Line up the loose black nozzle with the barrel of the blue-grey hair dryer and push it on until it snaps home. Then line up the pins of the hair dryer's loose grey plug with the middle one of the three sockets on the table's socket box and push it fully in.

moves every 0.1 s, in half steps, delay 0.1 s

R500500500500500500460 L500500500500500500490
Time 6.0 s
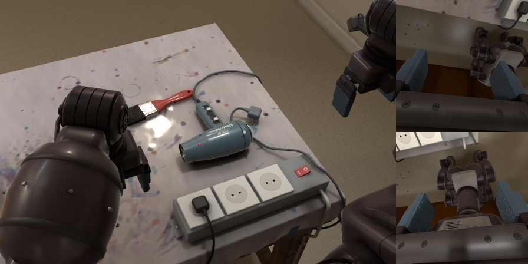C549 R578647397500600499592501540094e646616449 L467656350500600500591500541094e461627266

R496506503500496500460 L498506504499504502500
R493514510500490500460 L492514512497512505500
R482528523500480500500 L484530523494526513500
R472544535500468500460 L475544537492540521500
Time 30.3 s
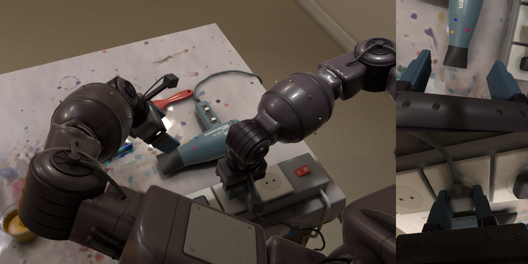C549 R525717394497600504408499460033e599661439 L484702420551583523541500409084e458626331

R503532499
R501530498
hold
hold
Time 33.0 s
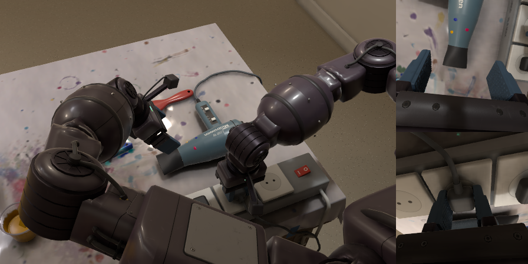C549 R525718394497600505408499460033e598661439 L484702420551583523541500409084e458627331

R500500500
R500496500
R500494500
hold
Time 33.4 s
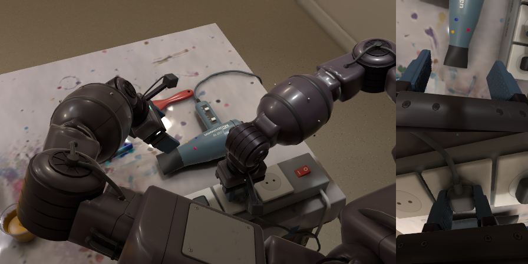C549 R525718394497600504408499460033e598661439 L484702420551583523541500409084e457627331

hold
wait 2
R500494500500500500523
hold
hold
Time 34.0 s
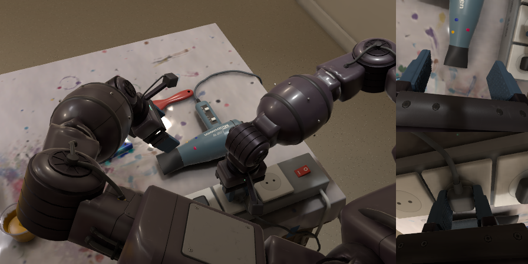C549 R525718394497600504408499460033e599661439 L484701420551583523541500409084e458626331

hold
R503502499
hold
hold
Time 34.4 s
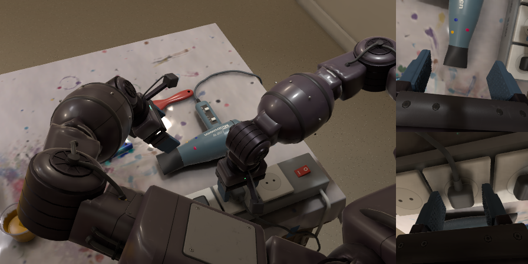C549 R525717394497600505408499460056e599660439 L484701420551583523541500409084e458626331

hold
hold
hold
hold
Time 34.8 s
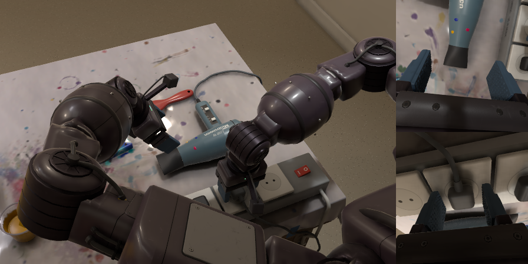C549 R525717394497600504408499460056e599660439 L484701420551583523541500409084e458626331

R501488498
R501472498
R501446498
R501426498
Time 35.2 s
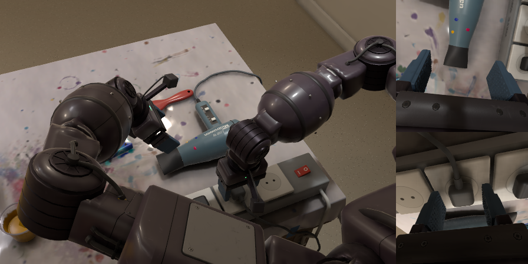C549 R525715393497600504408499460056e599659440 L484702420551583523541500409084e458626331

R501410498e502444505
R501406498e501440503
R500422500
R500448500
